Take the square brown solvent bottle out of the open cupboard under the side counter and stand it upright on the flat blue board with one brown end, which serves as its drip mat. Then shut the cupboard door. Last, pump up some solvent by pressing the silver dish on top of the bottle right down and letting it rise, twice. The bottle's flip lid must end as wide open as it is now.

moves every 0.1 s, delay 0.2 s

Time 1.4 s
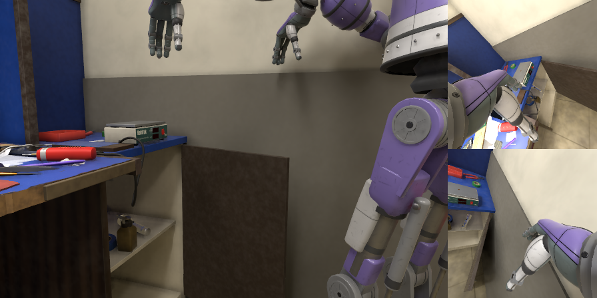C508 R547463508500600500457500590096t515488623i521606624m504606625r487607622e627446493 L467467440500600500543500410096t515512623i521394624m504394625r487393622e512449361

hold
R500501500
R498503499500497501500
R496507498500494503500e506509493
R493511497500490506500e510515487
R492514496501486508500e514519482
R492515496503485509500e518522478
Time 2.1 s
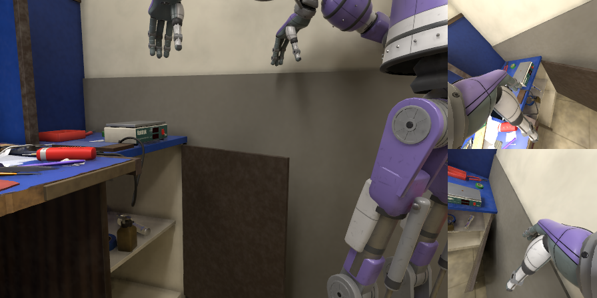C508 R546465508497600500451499587096t515488623i521606624m504606625r487607622e629450490 L467467440500600500543500410096t515512623i521394624m504394625r487393622e512449361

R493516496505484511500e522524473
R496515497509483513500e526524469
R501514499513484513500e529523465
R506513500515486513500e530521462
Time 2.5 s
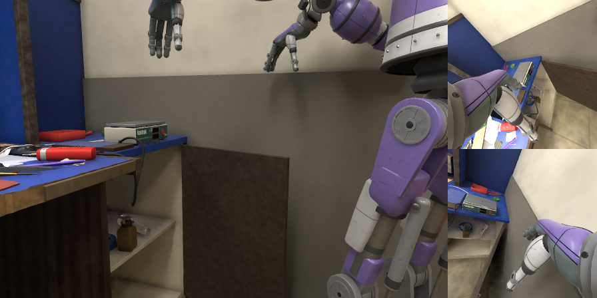C508 R542472506482598503433485573096t515488623i521606624m504606625r487607622e638460479 L466467440500600500543500410096t515512623i521394624m504394625r487393622e512449361

R511510502518488512500e530517461
R515508502520490510500e530513461
R518505502521493508500e528509463
R520504501521495507500e526505465
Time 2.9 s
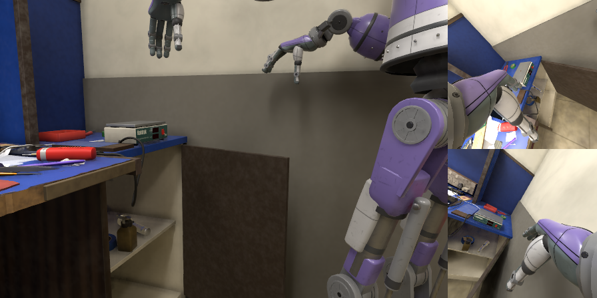C508 R545476507463590521425458551096t515488623i521606624m504606625r487607622e651467463 L467467440500600500543500410096t515512623i521394624m504394625r487393622e512449361

R520502500520497505500e523503468
R519501500517498503500e519501473
R515500499513499502500e514500480
R509499499509499501500e509499487
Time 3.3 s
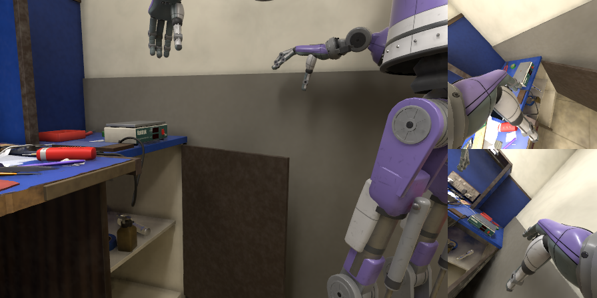C508 R553477508453577543427439529096t515488623i521606624m504606625r487607622e661468450 L467467440500600500543500410096t515512623i521394624m504394625r487393622e512449361

R505500500504500500500e504500494
hold
R500501500500500500500
hold
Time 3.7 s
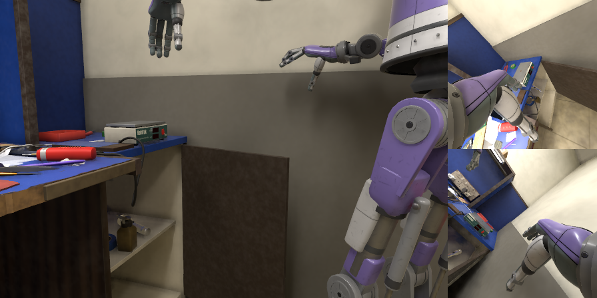C508 R557476508452571551427435522096t515488623i521606624m504606625r487607622e664468446 L467467440500600500543500410096t515512623i521394624m504394625r487393622e512449361

hold
L498507504502497499500t500495501i500505501m500505500r500505500
L495514508505493499500t500490501i500510501m500511500r500511500
L493520511508489499500t500493502i500504501m500504500r500507500
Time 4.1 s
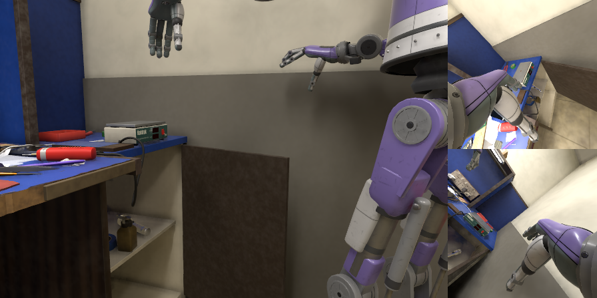C508 R556476508452571551427435521096t515488623i521606624m504606625r487607622e664468446 L466467440500600500543500410096t515512623i521395624m504394625r487393622e513449362

L493524514509486499500t500483502i500509501m500506500r500505500
L492526516509485499500t500497500i500503500m500503500
L492528518510484499500t500492501i500505501m500504500r500502500
L493528518510485499500t500507498i500498499m500501500
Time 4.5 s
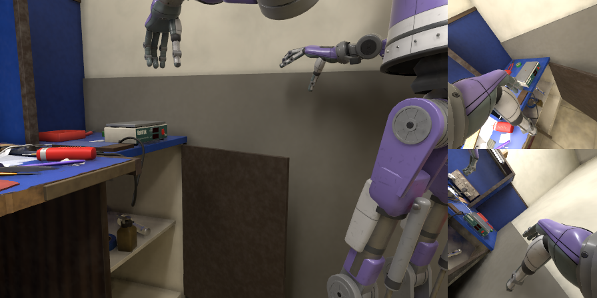C508 R556476508452571551427435521096t515488623i521606624m504606625r487607622e664468446 L463477446501599512559509420077t515497626i521406626m504403625r488403622e520457367

L493530519510484498500t500499500i500501500m500502500
L493531520510484498500t500488500i500507500m500505500
L494531521510484498500t500501500i500499500m500501500
L495529520509485497500t500507499m500498500
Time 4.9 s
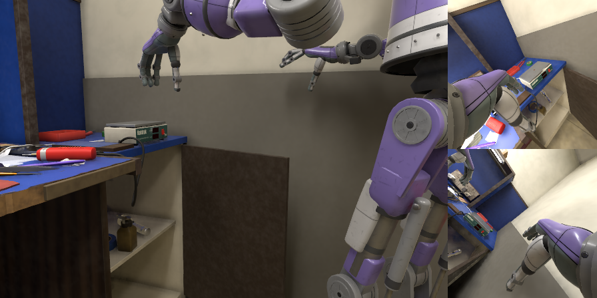C508 R556476508452571551427435521096t515488623i521606624m504606625r487607622e664468446 L460489455500596527576517438076t515497625i521407626m504406625r488404622e531465377

L496527518509484497500i500495499e520510528
L496525517509484497500e515506521
L497524516509484498500e511504517
L497522514508484498500e512504518
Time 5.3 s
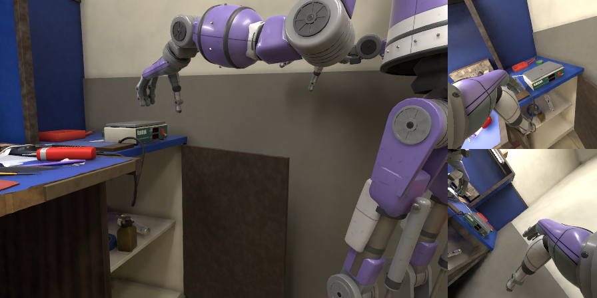C508 R556476508452571551427435521096t515488623i521606624m504606625r487607622e664468446 L458501464497592540589520460080t515500625i521406626m504406625r488404622e539470388

L498520512507486498500e513503520
L499515510506489499500e510502517
L499510506504492499500e508501512
L500506503502496500500
